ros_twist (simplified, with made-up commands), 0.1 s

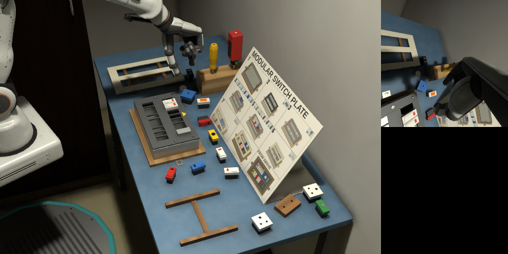R 660 -113 181, -2 -30 -95, 95 28 -11, 39, tips 21 25 177, 22 108 178, 9 62 105, -14 57 94, -30 56 85. Base. Camera -160 -1231 1155, 45 59 -67, 79 -61 -1

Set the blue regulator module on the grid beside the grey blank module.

twist: {linear: {x: 0.020, y: 0.011, z: -0.006}, angular: {x: -0.06, y: -0.08, z: -0.60}}
gripper: {position: 0.039}
thumb: {thumb_x: 0.000, thumb_y: 0.000, thumb_z: 0.000}
index: {index_x: 0.000, index_y: 0.000, index_z: 0.000}
middle: {middle_x: 0.000, middle_y: 0.000, middle_z: 0.000}
ring: {ring_x: 0.000, ring_y: 0.000, ring_z: 0.000}
little: {little_x: 0.000, little_y: 0.000, little_z: 0.000}
cmd_vel: {linear: {x: 0.000, y: 0.000}, angular: {z: 0.00}}
